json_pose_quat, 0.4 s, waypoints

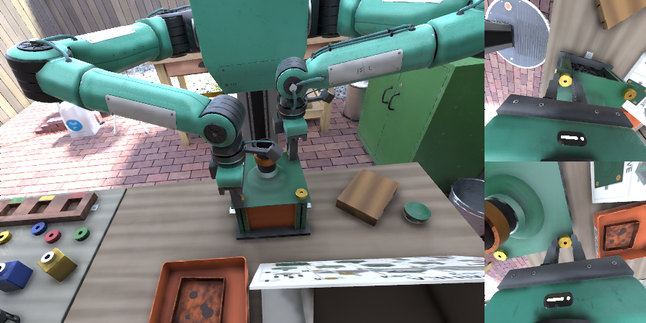R 548 -67 966, 0 0 -100, 100 -6 0, 25. L 402 77 966, 0 0 -100, 100 9 0, 25. Base. Camera 912 -6 1392, -75 -8 -65, 0 99 -12
{"right": {"position": [0.548, -0.067, 0.966], "rotation": [0.001, -0.728, -0.685, 0.001], "gripper": 0.025}, "left": {"position": [0.402, 0.077, 0.966], "rotation": [0.000, -0.676, -0.737, -0.001], "gripper": 0.025}, "base": [0.000, 0.000, 0.000]}

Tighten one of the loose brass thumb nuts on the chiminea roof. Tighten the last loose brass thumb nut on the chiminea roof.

{"right": {"rotation": [0.001, -0.639, -0.769, 0.001], "gripper": 0.040}, "left": {"rotation": [0.001, -0.581, -0.814, -0.001], "gripper": 0.040}, "base": [0.001, -0.001, 0.000]}
